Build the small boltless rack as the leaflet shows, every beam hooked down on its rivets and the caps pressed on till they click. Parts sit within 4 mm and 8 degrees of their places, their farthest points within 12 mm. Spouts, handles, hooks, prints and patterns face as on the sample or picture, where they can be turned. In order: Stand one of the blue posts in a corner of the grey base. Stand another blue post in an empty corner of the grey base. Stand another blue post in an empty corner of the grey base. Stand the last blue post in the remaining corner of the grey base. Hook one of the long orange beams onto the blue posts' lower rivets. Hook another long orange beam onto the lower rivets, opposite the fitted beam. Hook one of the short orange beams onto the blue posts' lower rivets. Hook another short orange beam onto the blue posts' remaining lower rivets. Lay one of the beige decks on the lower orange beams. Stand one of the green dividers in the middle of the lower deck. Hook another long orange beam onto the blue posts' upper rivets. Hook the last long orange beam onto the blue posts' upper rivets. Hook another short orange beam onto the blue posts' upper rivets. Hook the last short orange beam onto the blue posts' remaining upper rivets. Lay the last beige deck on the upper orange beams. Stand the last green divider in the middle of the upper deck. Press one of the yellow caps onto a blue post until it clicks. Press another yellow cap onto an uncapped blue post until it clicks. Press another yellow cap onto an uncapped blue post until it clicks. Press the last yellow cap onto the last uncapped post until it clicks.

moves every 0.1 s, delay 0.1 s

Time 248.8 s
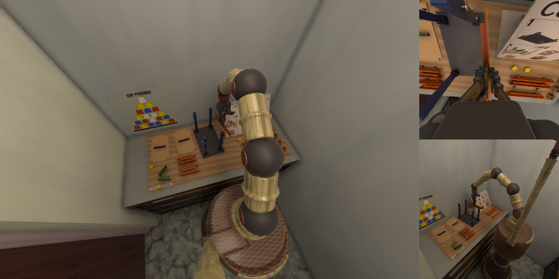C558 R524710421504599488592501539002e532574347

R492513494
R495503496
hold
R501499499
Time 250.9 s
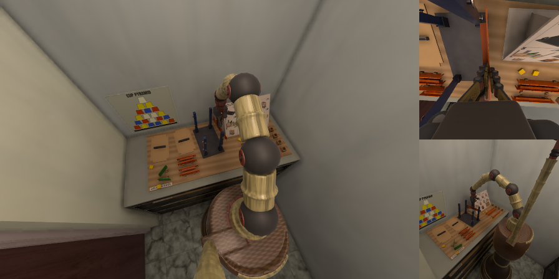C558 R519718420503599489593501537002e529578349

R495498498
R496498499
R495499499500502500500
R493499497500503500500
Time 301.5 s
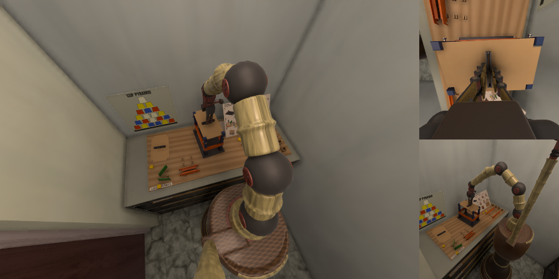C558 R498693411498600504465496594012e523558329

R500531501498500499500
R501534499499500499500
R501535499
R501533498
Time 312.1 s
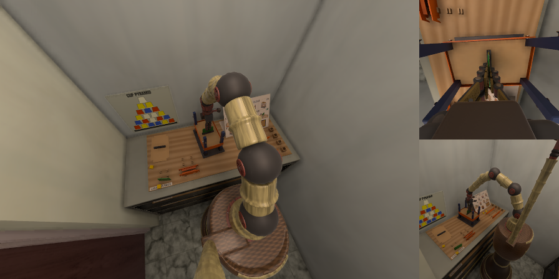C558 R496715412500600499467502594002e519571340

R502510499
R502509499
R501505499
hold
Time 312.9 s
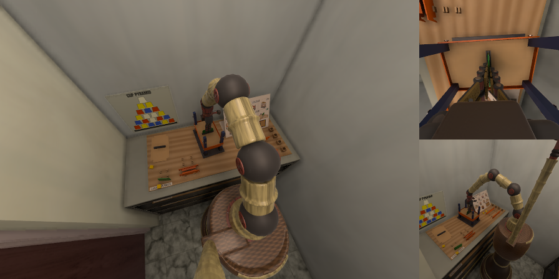C558 R496719412500600499467501594002e518574342

hold
hold
hold
R502494499
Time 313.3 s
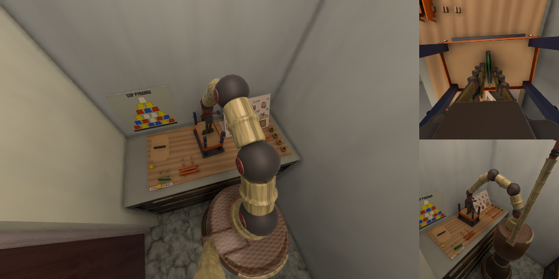C558 R496720411500600499467501594020e518574341

R502489499
R502480500
R502470499
R510465499500501500500
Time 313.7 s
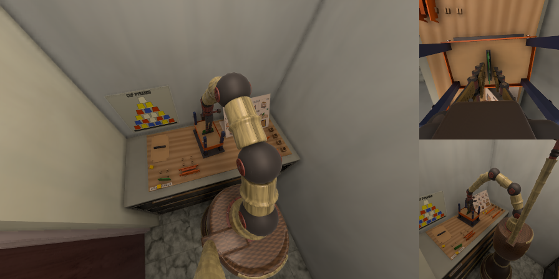C558 R497714411500600499467501594020e519572340

R524468498
R539479498
R549493498499501500500
R554505498
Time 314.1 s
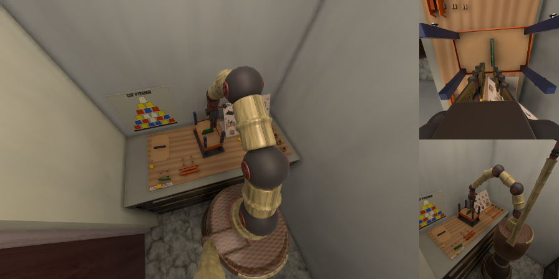C558 R510704411499600499468501595020e527564336

R554513498500501500500
R553516497
R552518496500501499500
R551520496500502499500
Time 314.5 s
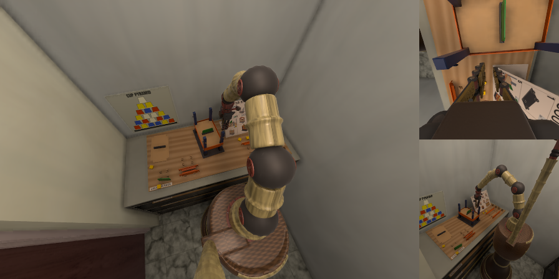C558 R529710411499600499469501595020e535565337

R550521497
R550522498
R550522497501501499500
R549523497
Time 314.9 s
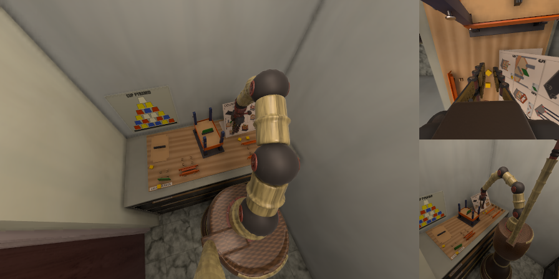C558 R552721410499600499471501596020e548571341

R549522497501501499500
R549523497
R549523497500501499500
R548522497
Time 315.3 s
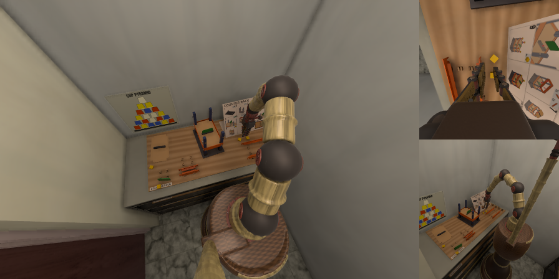C558 R573731409499600499473501596020e560579345

R548522497501501499500
R545520497501501499500
R539518497501501499500
R529513498
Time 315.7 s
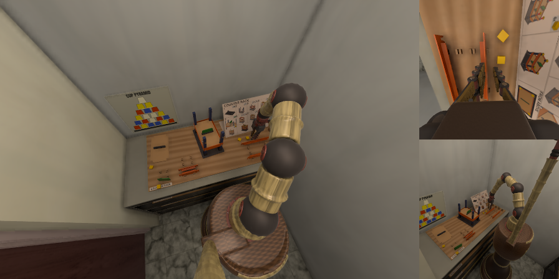C558 R590739408499600499474501596020e569586347

R520508499
R511503499
hold
hold
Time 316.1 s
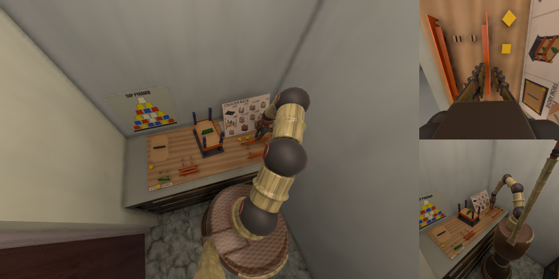C558 R597743408499600499474500597020e575591347

hold
R499499499500501500500
hold
hold
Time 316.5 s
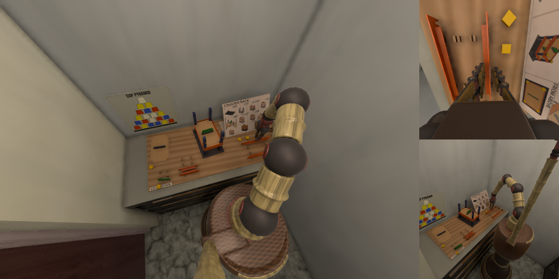C558 R597743408499600499475500597020e575591348

hold
hold
R497497498
hold
hold
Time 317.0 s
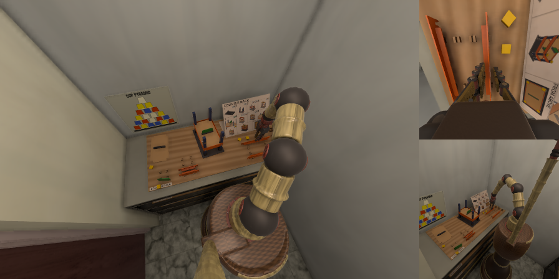C558 R597743408499600499475500597020e575591347

hold
R499505499
R498511499501499500480
R498514498
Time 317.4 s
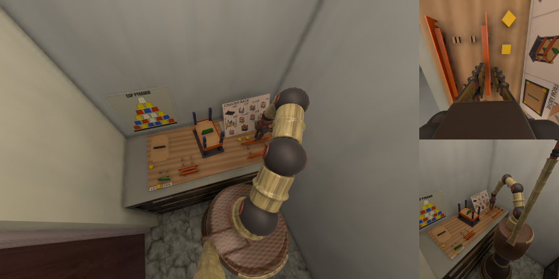C558 R597745408499600499475500597020e575591348

R499512499
R499506498
R499501498
hold
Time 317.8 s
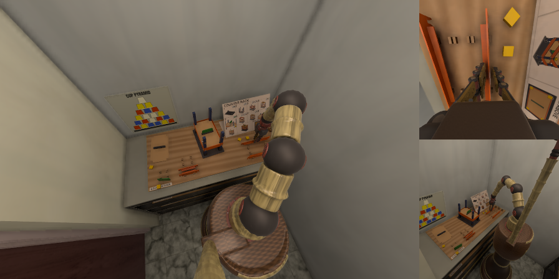C558 R596750408499600500474500597014e575595349

hold
hold
hold
R499492499
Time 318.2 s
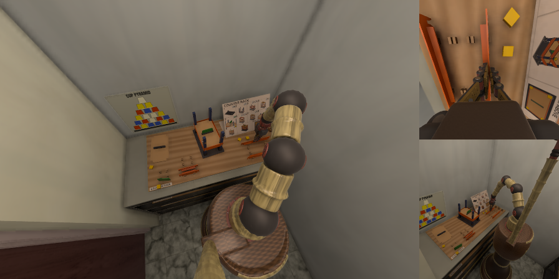C558 R596750408499600500474500597002e575595349

R498484499499501500500
R493472500499503500500
R486464500500507500500
R476457502500512499500
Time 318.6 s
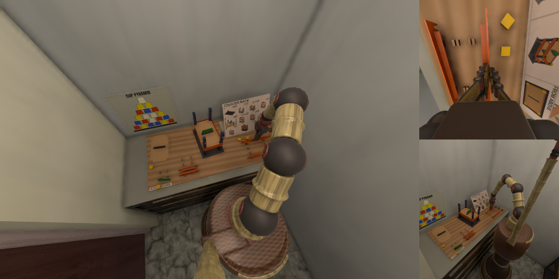C558 R594742408499600500477500597002e573591347

R467455503499516500500
R462455505499518500500
R462457505499520500500
R462458505499520500500
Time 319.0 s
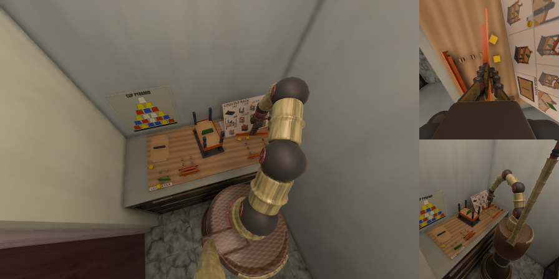C558 R582725410501600499500501600002e565578343

R462459504499520501500
R462460504499520501500
R462461504499520500500
R461461505499519500500
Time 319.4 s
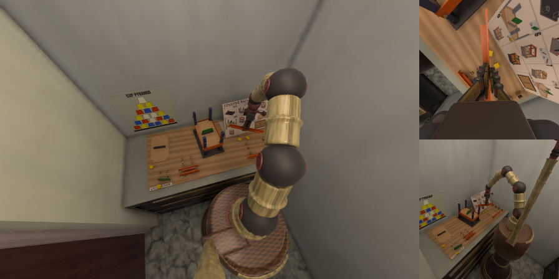C558 R564706412501600498532501595002e553565337

R461462504499519500500
R461462505499520500500
R462463504499520500500
R462466504499520500500
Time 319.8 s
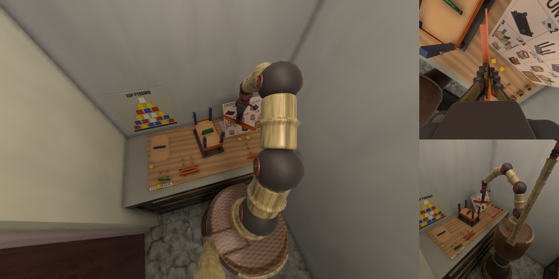C558 R550693415501600497555502584002e547560333

R462467504499519500500
R462469505499519500500
R462472505499520500500
R462478504499520499500
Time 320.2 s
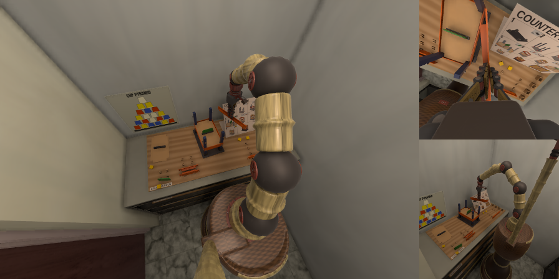C558 R535680417501600496576502565002e540555330

R463484504499519499500
R465495505500518500500
R469507503500516500500
R480520501500511500500
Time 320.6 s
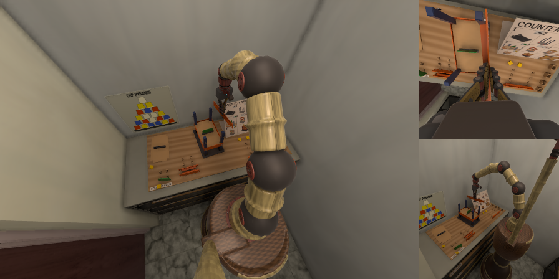C558 R520676419501600494591501542002e533555331

R490525500500505500500
R498522499500502501500
R500514498
R500504498
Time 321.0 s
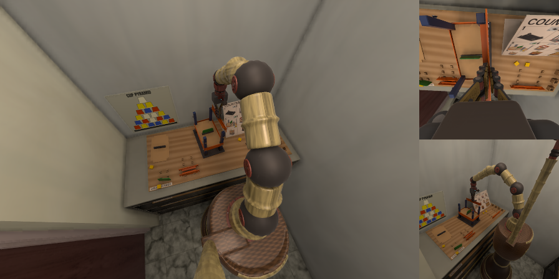C558 R516686419501600493594501535002e530560334

R500500498
hold
hold
hold
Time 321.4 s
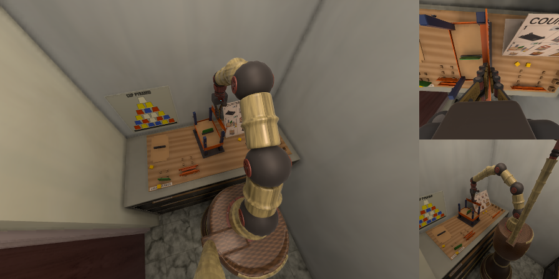C558 R515687419501600494594502535002e530561335

Re498500506
R503498499
hold
hold
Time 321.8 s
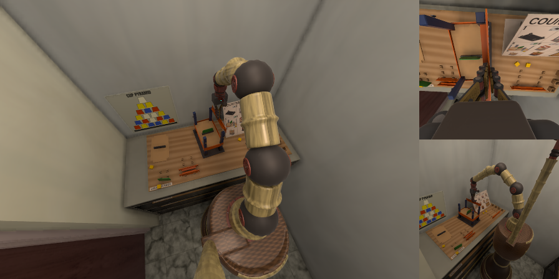C558 R516687419501600494594502535002e530560335

hold
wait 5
R500501499
R500503499
R500505499
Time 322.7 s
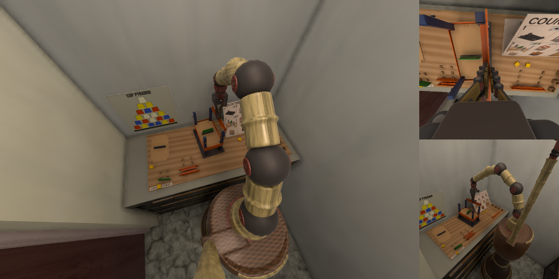C558 R516688419501600494594502535002e530561336

R500505500501500500500
R500505500
R500503501
R500503500501500500500
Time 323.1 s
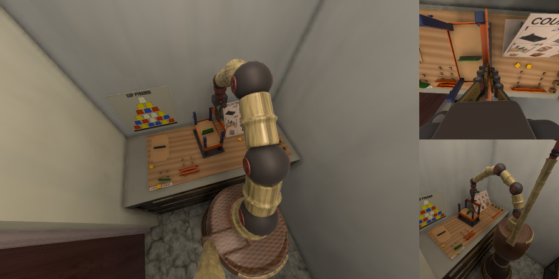C558 R515690419501600494594501535002e530562337

R500504499503500501500
R500506497504500501500
R500506496504500501500
R500507497502500501500
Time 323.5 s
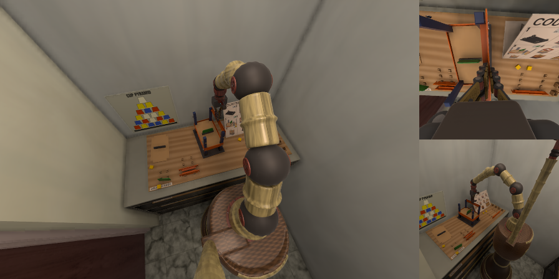C558 R515693420500600498594501535002e530562336

R500509498
R501510497
R503510493
R503511492
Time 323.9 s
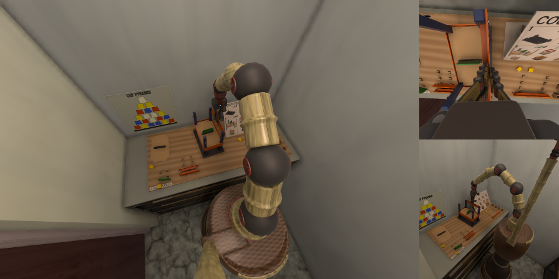C558 R515696420499600500594501535002e530563337

hold
hold
hold
R501517494499501499500
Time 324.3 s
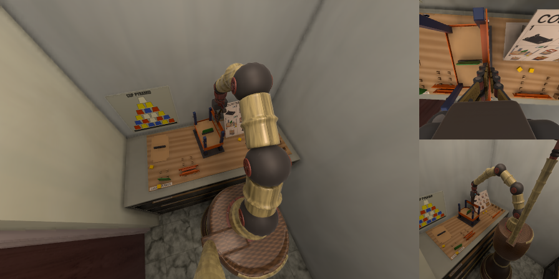C558 R515697419499600499594501535002e530563337

R499521496
R500519493
R501518490
R502517490
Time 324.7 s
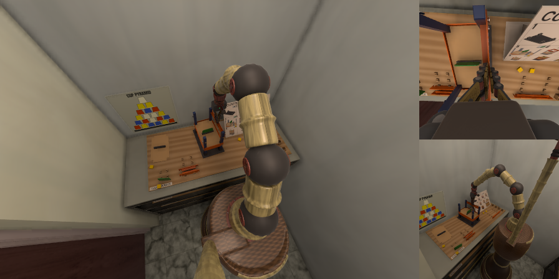C558 R514700420499600501594500534002e529564339

R502517489
hold
R502516489497501500500
hold
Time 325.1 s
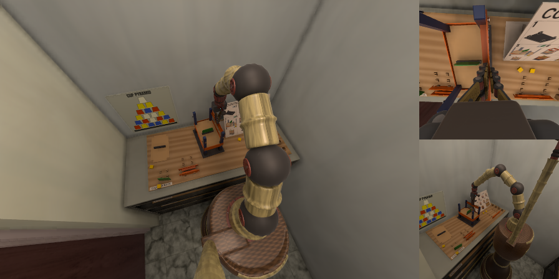C558 R515700419499600502594500534002e529564338

hold
R501512492
R501508494
R501504497
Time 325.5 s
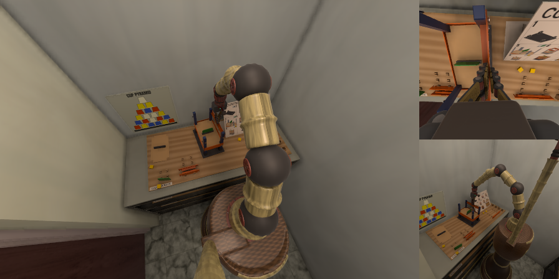C558 R515700419499600502594500534002e529563338

R501501498497501500514
R501500499
hold
hold
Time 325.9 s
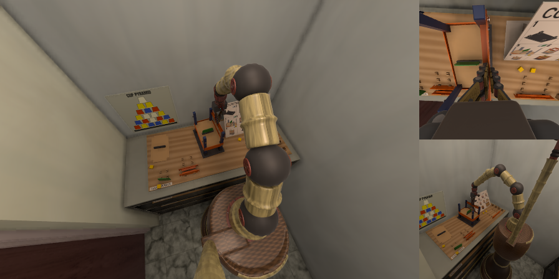C558 R515700419498600501594501534002e530564337

R501499498
hold
R501497497
R501492498
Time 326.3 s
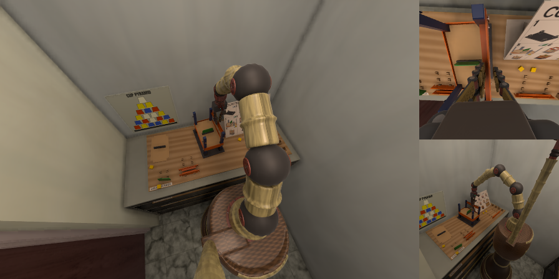C558 R515700418499600499594501533020e530564337

R501485499
R502475498500499500500
R506468496500497500500
R517468492500492500500
